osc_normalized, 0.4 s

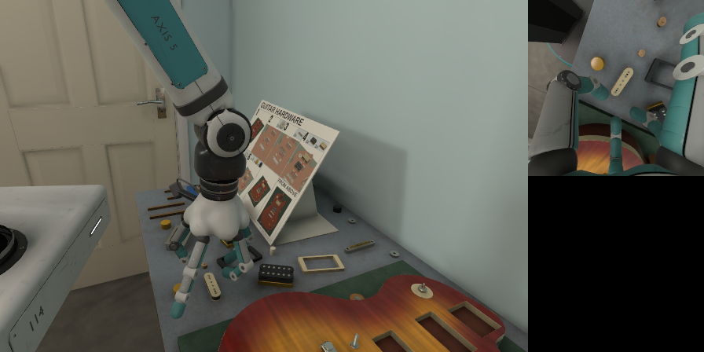R 353 117 64, -7 2 -100, 99 -14 -7, 43, tips 0 -29 132, 113 -37 129, 17 24 133, -17 24 133, -113 -37 129. Camera 359 -325 428, 16 91 -39, 99 -15 4

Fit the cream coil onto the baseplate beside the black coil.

[0.015, 0.081, -0.132, -0.016, 0.002, -0.001, 0.46, 0.000, 0.000, 0.000, 0.000, 0.000, 0.000, 0.000, 0.000, 0.000, 0.000, 0.000, 0.000, 0.000, 0.000, 0.000]
